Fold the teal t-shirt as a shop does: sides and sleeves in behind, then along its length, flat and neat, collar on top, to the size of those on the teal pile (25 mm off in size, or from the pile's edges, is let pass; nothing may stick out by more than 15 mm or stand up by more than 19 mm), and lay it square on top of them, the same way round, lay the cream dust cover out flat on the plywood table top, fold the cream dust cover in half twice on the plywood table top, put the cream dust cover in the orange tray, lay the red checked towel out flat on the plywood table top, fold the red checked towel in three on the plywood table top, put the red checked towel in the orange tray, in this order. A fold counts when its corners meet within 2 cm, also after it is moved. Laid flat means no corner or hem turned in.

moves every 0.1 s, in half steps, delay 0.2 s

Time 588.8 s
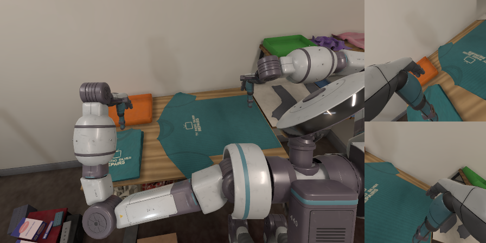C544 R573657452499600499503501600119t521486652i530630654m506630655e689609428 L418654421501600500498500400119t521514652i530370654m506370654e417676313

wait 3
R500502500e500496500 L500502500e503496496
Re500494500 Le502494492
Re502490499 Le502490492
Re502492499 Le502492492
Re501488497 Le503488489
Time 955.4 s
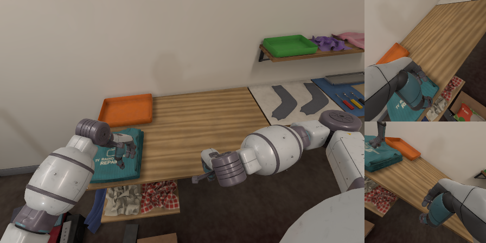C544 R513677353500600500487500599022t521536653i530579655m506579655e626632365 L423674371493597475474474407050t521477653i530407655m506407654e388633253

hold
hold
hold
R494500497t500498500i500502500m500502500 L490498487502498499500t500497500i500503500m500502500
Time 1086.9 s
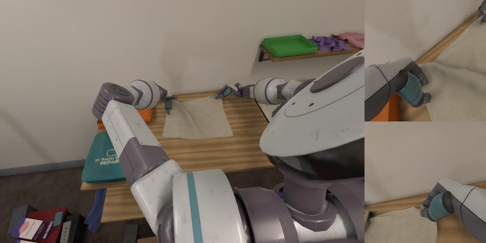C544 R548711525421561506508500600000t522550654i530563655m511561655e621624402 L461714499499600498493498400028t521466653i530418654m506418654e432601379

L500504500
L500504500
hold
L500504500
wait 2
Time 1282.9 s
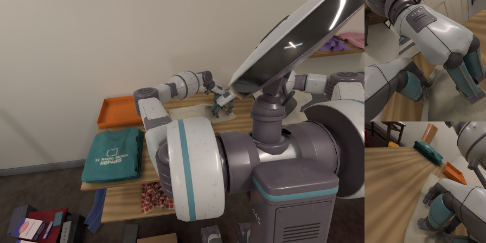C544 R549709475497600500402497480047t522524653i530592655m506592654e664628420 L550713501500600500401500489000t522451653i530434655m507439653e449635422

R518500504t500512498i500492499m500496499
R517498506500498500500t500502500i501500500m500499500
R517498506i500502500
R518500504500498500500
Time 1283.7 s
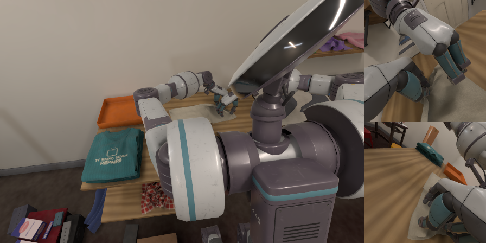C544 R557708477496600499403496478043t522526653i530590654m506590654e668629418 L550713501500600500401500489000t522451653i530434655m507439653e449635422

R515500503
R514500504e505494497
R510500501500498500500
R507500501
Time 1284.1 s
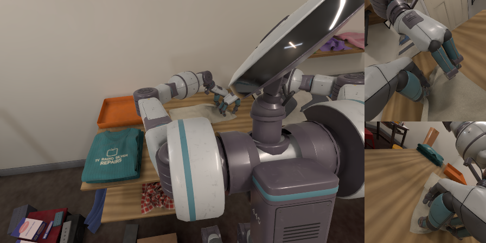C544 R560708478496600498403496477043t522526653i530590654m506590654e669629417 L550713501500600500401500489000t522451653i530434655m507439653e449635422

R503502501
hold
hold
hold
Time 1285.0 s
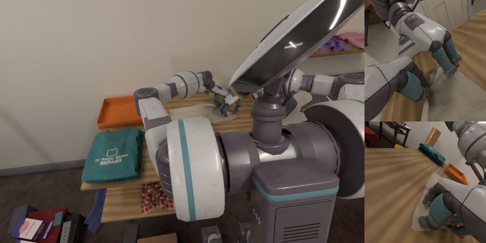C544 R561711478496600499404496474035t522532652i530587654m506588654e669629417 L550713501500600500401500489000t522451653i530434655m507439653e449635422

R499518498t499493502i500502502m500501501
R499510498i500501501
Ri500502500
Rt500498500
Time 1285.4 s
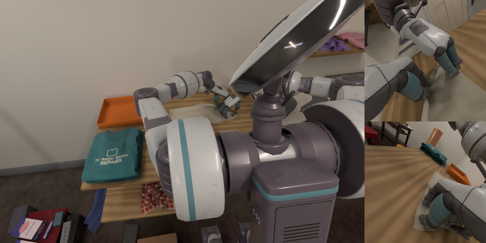C544 R561714477496600499404496473035t521531653i530586655m506587654e668631417 L550713501500600500401500489000t522451653i530434655m507439653e449634422

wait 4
R500504500
R500508500
R500510500
R500508500
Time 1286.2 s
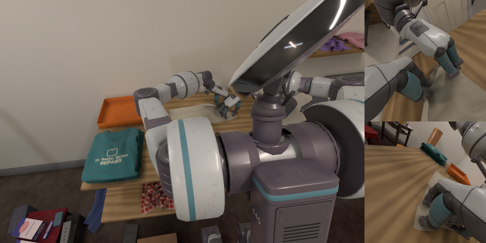C544 R561714477496600499404496473037t521529653i530587654m506588655e668631417 L550713501500600500401500489000t522451653i530434655m507439653e449634422

R500510500
hold
hold
R500508500
hold
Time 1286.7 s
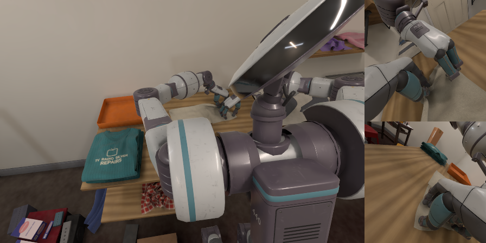C544 R561714477497600500404497473038t521529653i530587654m506588655e668631417 L550713500500600500401500489000t522451653i530434655m507439653e449635421

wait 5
R500508500499500498500
R500508500501500497500
Rt500499500
R502508499
hold
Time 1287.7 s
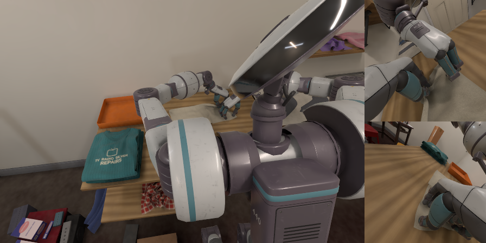C544 R561715477499600500404499473037t521529653i530587654m506588655e667631417 L550713501500600500401500489000t522451653i530434655m507439653e449634422

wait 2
R500508500t500503500i500498500m500496500
R497508499t500505500i500496500m500495500
R496508497m500495500
R495508498t500505500i500496500m500495500
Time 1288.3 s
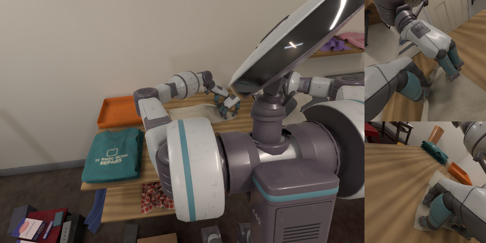C544 R560715477498600500404499473035t521530653i530585654m506585655e667631417 L550713500500600500401500489000t522451653i530434655m507439653e449635422

R495508498t500505500i500496500m500495500
Ri500496500m500495500
R496510497t501505500i500496500m500495500
R495508498t501505500i500496500m500495500
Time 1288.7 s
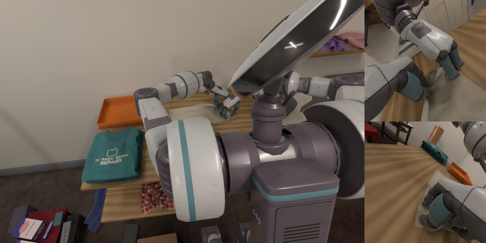C544 R559715477498600500404499473025t521534653i530581654m506578655e667631418 L550713500500600500401500489000t522451653i530434655m507439653e449635422

R495508498t501505500i500496500m500495500
R495508498t501506500i500496500m500494500
Rt500506500i500496500m500494500
R495510498t500506500i500496500m500494500
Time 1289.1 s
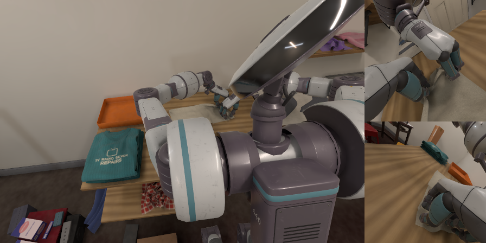C544 R558715477498600500404499473015t521538654i530576654m506572655e666631418 L550713501500600500401500489000t522451653i530434655m507439653e449635422

R495508498t500506499i500496500m500494499
R495508498t501506499i500496500m500494499
Rt501506499i500496500m500494499
Rt501505500i500496500m500495500
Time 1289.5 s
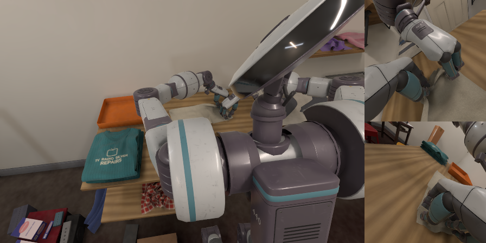C544 R557715476498600500404499473004t521544653i530571654m506565654e666631418 L550713500500600500401500489000t522451653i530434655m507439653e449635422

R500510500t501500500i500495500
R500510500i500495500
Ri500494499m500499499
Ri500493499
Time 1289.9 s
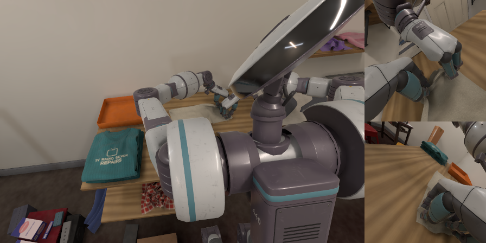C544 R557714476498600500404498473001t521543654i530567655m506562655e666631418 L550713500500600500401500489000t522451653i530434655m507439653e449634421

R503508501t502516495i500491496m500495497
Rt503530489i499482492m501490495
R503510501t505541482i499476487m501486493
hold
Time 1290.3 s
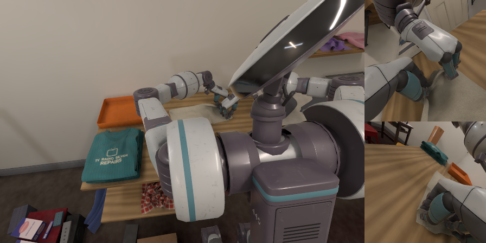C544 R557715476498600500404498473000t521543653i530564655m506562654e666631418 L550713501500600500401500489000t522451653i530434655m507439653e449635422

hold
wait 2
R499506498 L499498503
R499500498497502499500 L498494501
R498494497497504499500 L498488501500502500500
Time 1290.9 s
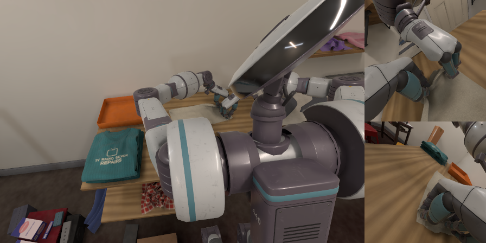C544 R557714476498600500404498473000t521544653i529564655m508562655e666631418 L550713500500600500401500489000t522451653i530434655m507439653e449634422

R497486495498506501500 L496484500
R494478494500506500500 L496478500
R494472494500508500500 L494476501
R493470492499508498500 L493474499499500498500
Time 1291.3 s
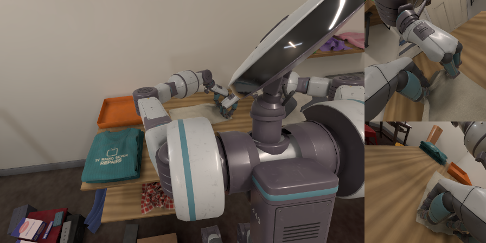C544 R556713476498600499403498476000t521544653i529564654m508563656e667630418 L549711501500600500400500490000t522451653i530434655m507439653e448633422

R493474492499508498500 L491476500501500497500
R489474492500506500500 L490476499501500497500
R489474492500506500500e505482502 L488476500501500497500
R489476492500506500500 L488476500
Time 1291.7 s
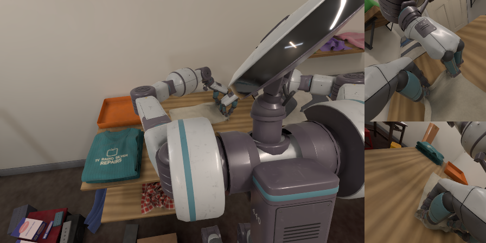C544 R555707474499600499402499481000t521544653i529564654m508563656e669628417 L548706501501600500400501490000t522451653i530434655m507439653e445631421

R490480494499506498500 L488480500499500498500
R491484496 L491484500499500498500e490490499
R494488497500502500500 L492490502e493490499
R498496497500502500500
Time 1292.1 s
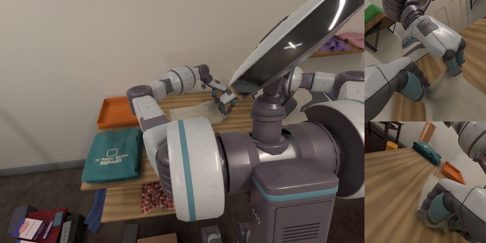C544 R553702473500600499401500485000t521544653i529564654m508563656e669625418 L546701500503600500401503490000t522451653i530434655m507439653e443630420

hold
hold
hold
hold
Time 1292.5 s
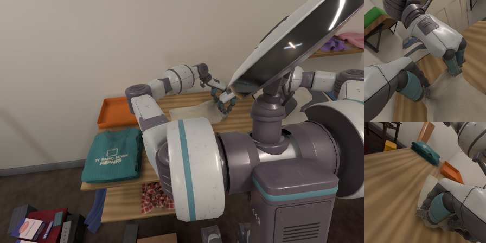C544 R552701473500600500401500486000t521544653i529564654m508563656e669624418 L545700500503600500401503490000t522451653i530434655m507439653e442629420

R496494500 L496494500501500497500
R489488501 L490486499
R482478501501500497500 L483478498503500496500
R475472500 L476474495502500495500
R465466499500500496500 L469470494502500495500
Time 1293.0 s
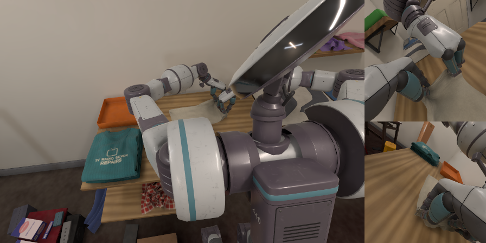C544 R551699473500600500401500486000t521544653i529564654m508563656e668623419 L544697500505600501401505490000t522451653i530434655m507439653e440629419

R460464497502502495500e474474524 L462468494501500493500
R453466494502502495500e471470526 L461466492501500493500
R451468491502502495500 L454470491499500494500
R450474489501502493500 L453474490499500494500e459492477
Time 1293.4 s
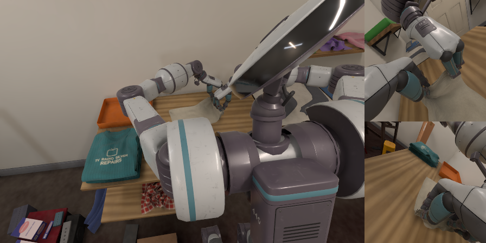C544 R543691472504600500401504487000t521544653i529564654m508563656e663619423 L537691499509600502401509490000t522451653i530434655m507439653e432628415

R449478492502502495500 L449480492501500493500e459494475
R448484493500502496500 L448484490501500493500
R445486492500502496500 L448486490501500493500
R444488490502502495500 L447490491499500494500
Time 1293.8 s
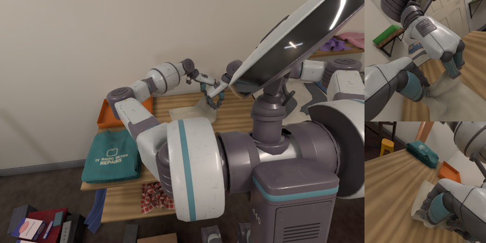C544 R533687470508600501401508488000t521544653i529564654m508563656e655615429 L527686497514599502401514490000t522451653i530434655m507439653e424627410

R445490492502502495500e453484526 L443492493499500494500
R444494490e450484526 L445494492501500493500
R443496493502500495500 L445498492
R443502493502500495500 L445504492502500495500
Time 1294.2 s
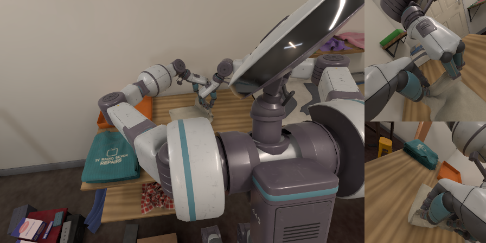C544 R521685468511599501401511490000t521544653i529564654m508563656e646613434 L516684495519598502402519490000t522451653i530434655m507439653e416628404

R443508493502500495500 L445510492501500493500e470508471
R445516492502500495500 L443516493499500494500
R445516492502500495500 L445516492499500494500
R447520491502500495500e441500517 L447520491499500494500
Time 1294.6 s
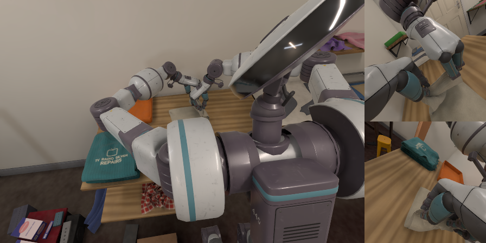C544 R510686467516599502402516490000t521544653i529564654m508563656e634612439 L505686493523597503403523490000t522451653i530434655m507439653e410630398

R449522492502500495500e443498516 L449522492502500495500
R450524493502500495500 L452526492502500495500
R454530491501500493500 L454532491501500493500
R459530493 L458530494
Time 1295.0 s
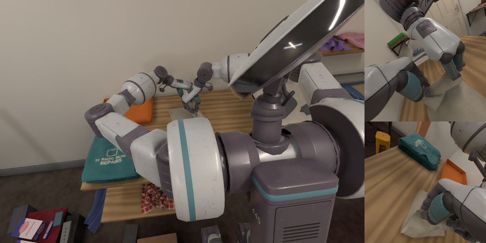C544 R500691465520598502403520490000t521544653i529564654m508563656e622613442 L495690492527596503404527491000t522451653i530434655m507439653e406634392

R467530494502500495500 L465530495500500496500e491512484
R476524498 L476524495e494508490
R482516496501500497500 L485518497501500497500e498506492
R492510498
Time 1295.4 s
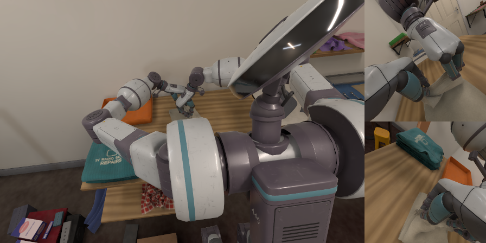C544 R492696464524597502403524490000t521544653i529564654m508563656e613615443 L488696490530595503405530490000t522451653i530434655m507439653e404637388

L497502499
hold
hold
hold
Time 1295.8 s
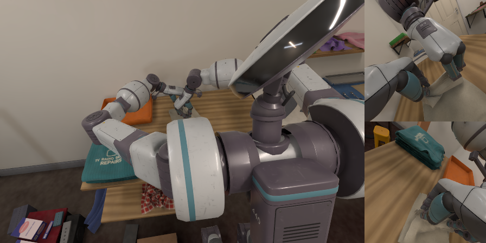C544 R491698463524597502404524490000t521544653i529564654m508563656e612615443 L487697490531595504405531491000t522451653i530434655m507439653e404638388

hold
R505492502 L503494501
R511484503499500503500 L510486501499498503500
R520474503498498505500 L517476502498498505500
R527470503499496507500 L523468501498498505500
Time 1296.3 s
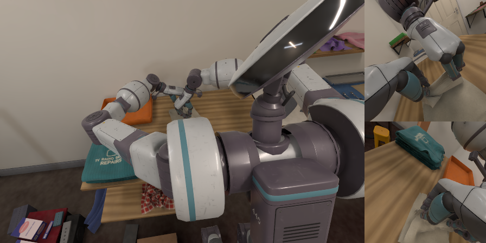C544 R492697464524597502403524490000t521544653i529564654m508563656e613615443 L487697490531595504405531490000t522451653i530434655m507439653e404637388

R534464504499496507500 L529462502499496507500
R540462505498496508500e552486491 L533462502499496507500
R544462505498496508500 L537462504498496508500
R546464504498496508500 L540464503498496508500e507468521
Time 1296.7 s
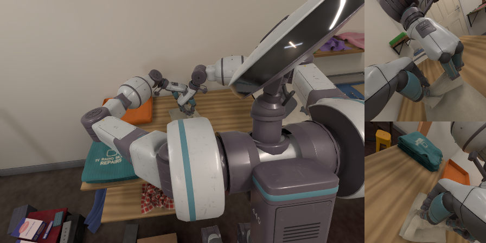C544 R497690465519598502403519488000t521544653i529564654m508563656e622613442 L492690491526597503404526488000t522451653i530434655m507439653e404633390

R547468506498496508500 L543468503499494510500e510468522
R550472507498496508500 L545472502499494510500e513470523
R550474507498494508500 L546474504499494510500e516472525
R551478506498494508500 L547476506499496510500e517472527
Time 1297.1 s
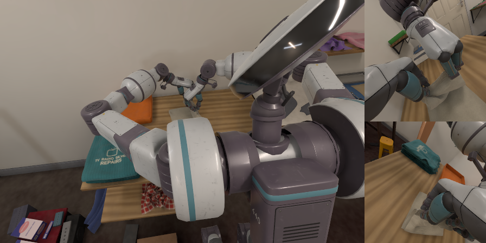C544 R507683466513599502402513485000t521544653i529564654m508563656e634612439 L500683491519598503403520484000t522451653i530434655m507439653e406627395

R549482505498496508500 L546480504498496508500e519476526
R544486505498496505500 L543484503499496507500
R534488504 L531486503
R524494502499498503500 L523494501500498504500
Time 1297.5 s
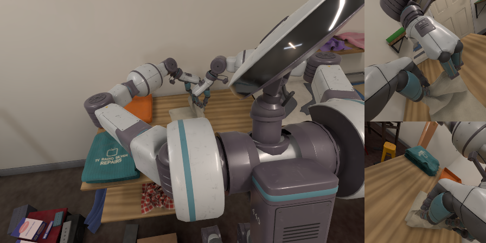C544 R517679467507600501402507481000t521544653i529563654m508563656e644613435 L509679492513599502403513481000t522451653i530434655m507439653e410622400

hold
hold
hold
R500500500
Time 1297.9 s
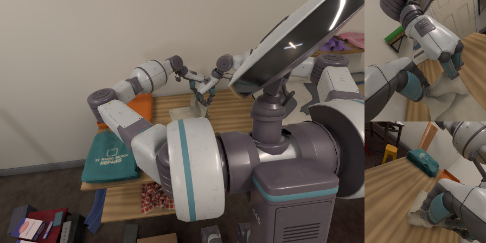C544 R521678467505600501402505480000t521544653i529563654m508563656e647613433 L513678492510599502403510479000t522451653i530434655m507439653e411620402

hold
hold
hold
hold
hold
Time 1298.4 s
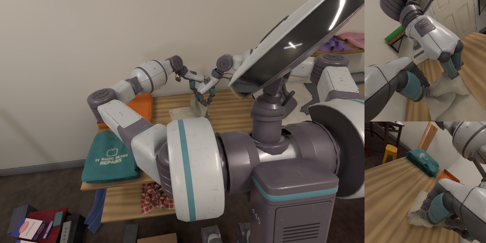C544 R521678467505600501402505480000t521544653i529563654m508563656e647613433 L513678492510599502403511480000t522451653i530434655m507439653e411620402

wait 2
R496504500499500498500 L496504500499500498500
R490510499501500497500 L490510499
R480518497502500495500 L480518497502500495500
R475524496501500493500 L475522496502500492500
R469528497502500492500 L468528495501500490500
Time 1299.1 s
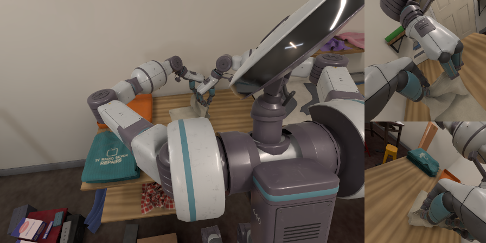C544 R520679467506600501402506480000t521544653i529563654m508563656e645614434 L512679492511599502403511480000t522451653i530434655m507439653e410622400

R466532496503500489500e457496517 L466532496501500490500
R465534495503500489500e451494518 L465534495501500490500
R466532496501500490500e452498517 L465534495501500490500
R465534495502500492500e452504516 L465534495501500490500e484524475
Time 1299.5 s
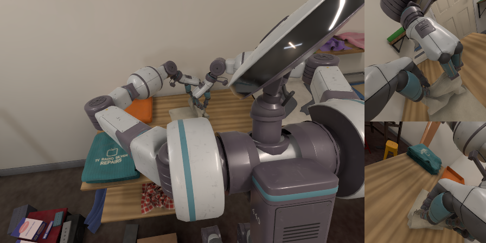C544 R513685466513599503403513480000t521544653i529563654m508563656e636613438 L505685492518598503404518480000t522451653i530434655m507439653e407628395

R463534496504500491500 L465536495502500492500
R465534495503500489500 L463532496504500491500
R465534495503500489500 L465536495503500489500
R465534495503500489500 L463534496503500489500
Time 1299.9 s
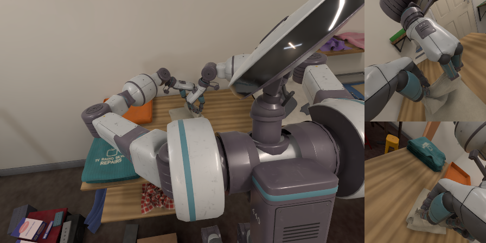C544 R506692466520598504404520481000t521544653i529563654m508563656e626614441 L499691490524597505405525480000t522451653i530434655m507439653e404633390

R465534495503498489500 L464534497501500490500
R465534495502500487500 L465534495501500490500
R464534497502500487500e439500509 L467536494502500487500e494526478
R464534497503500489500e438498507 L465536495502500487500
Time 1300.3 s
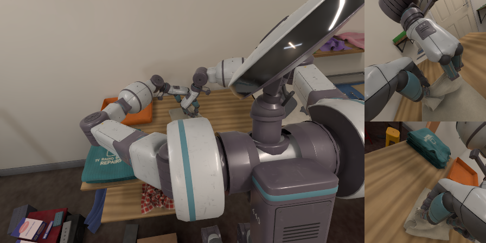C544 R500699464527596505406528480000t521544653i529563654m508563656e615616443 L491698490532595506407532481000t522451653i530434655m507439653e402640385

R465532495503500489500 L466534496503500489500
R468532493503500489500 L468532495502500492500
R472526495504500491500 L473528497502500492500
R480520497503500494500 L478520498501500493500
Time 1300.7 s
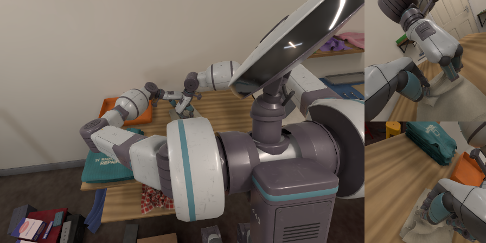C544 R493706463536593506409536481000t521544653i529563654m508563656e602617444 L485705489539592508410540482000t522451653i530434655m507439653e401645380

R486514499502500495500 L486516499
L493506499
L499504498500500500500
hold
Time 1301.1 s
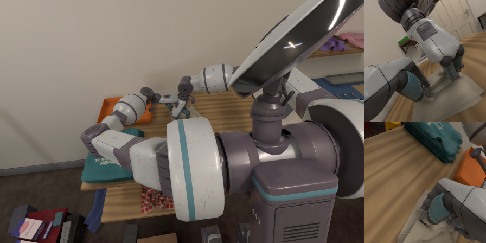C544 R489709463540591508411541482000t521544653i529563654m508563656e596618444 L481709488543590508412544482000t522451653i530434655m507439653e402648379

R500500500
hold
R500500500 L500498500
R505494502501500502500 L505492502
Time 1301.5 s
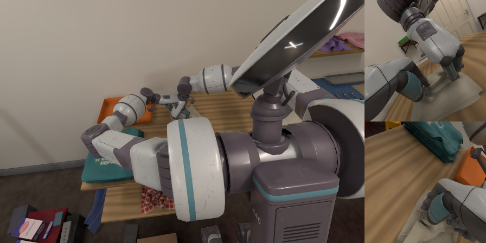C544 R489709463540591508411541482000t521544653i529563654m508563656e596618444 L481709488543590508412544482000t522451653i530434655m507439653e402648379

R513484502500500504500 L513486502499500503500
R522474502498500508500 L523476503499500507500
R529468502497498511500 L530466504499500510500
R537462504497500511500e561484498 L535458505499500510500e496464518
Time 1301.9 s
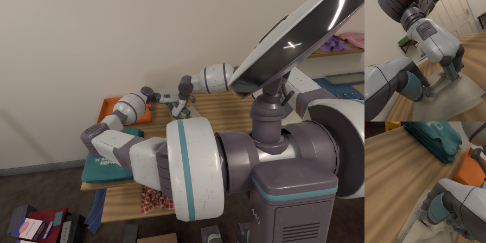C544 R491707463537592508409538482000t521544653i529563654m508563656e601617444 L483707488541591508411542482000t522451653i530434655m507439653e401646380

R540456505498500513500 L540456505497500511500
R542454506496500514500 L542454506498500513500
R544458505496500514500 L545454507498500513500
R545458507496500514500 L547456506498500513500
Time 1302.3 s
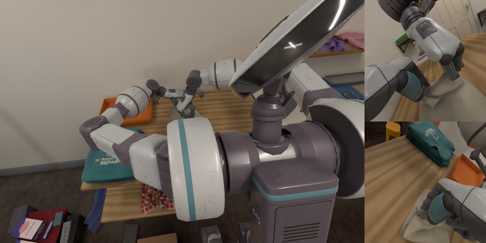C544 R498698464529595507406530481000t521544653i529563654m508563656e614614443 L490698489533594507408534481000t522451653i530434655m507439653e402639384

R545458507496500514500 L545456507498500513500
R545458507496500514500e569492484 L545456507498500513500e514456533
R546458504496500514500e565492482 L548454508496500514500
R547456506496500514500e564492480 L548454508497500515500
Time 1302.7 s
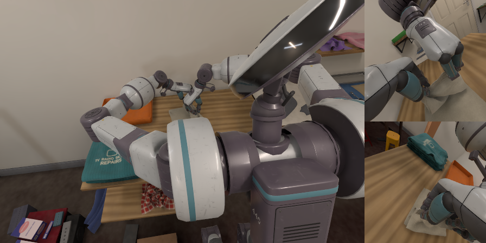C544 R507690466519598505404520480000t521544653i529563654m508563656e628613440 L499689491525597505405525480000t522451653i530434655m507439653e404632391

R548458508496500514500 L550456507497500515500
R548462508496500514500 L550460507497500515500
R548464508497500511500 L552462507496500514500
R552472507497500511500 L553470509496500514500
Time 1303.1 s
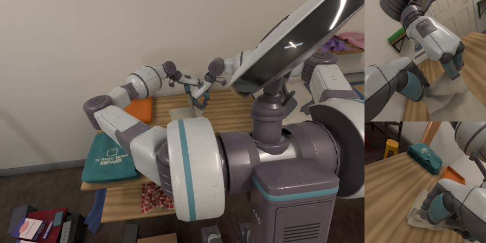C544 R516681467509600503403510480000t521544653i529563654m508563656e642613436 L509680492514599503403514480000t522451653i530434655m507439653e409623399

R552478507496500514500 L554476511497500515500
R551488508496500514500e557512470 L553486509498500517500e542464543
R546492509496500514500e549510473 L550490507497500515500e542464538
R537496504497500511500 L538494506498500513500
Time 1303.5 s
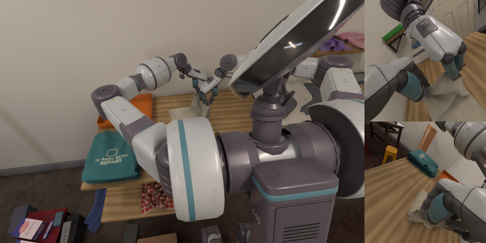C544 R526676468500600501402500480000t521544653i529563654m508563656e654615430 L519676494503600501402503480000t522451653i530434655m507439653e417617407

R525496504 L526496506498500508500
R513500502499500503500 L513502502500500504500
hold
hold
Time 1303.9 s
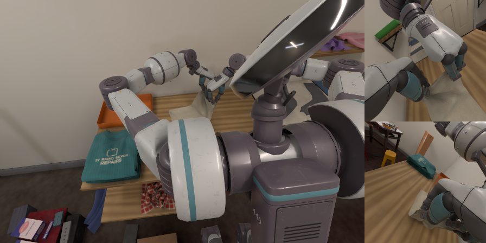C544 R532675469495600500402495480000t521544653i529563654m508563656e659616426 L525675495497600499402497480000t522451653i530434655m507439653e423613412

R499500498
hold
hold
hold
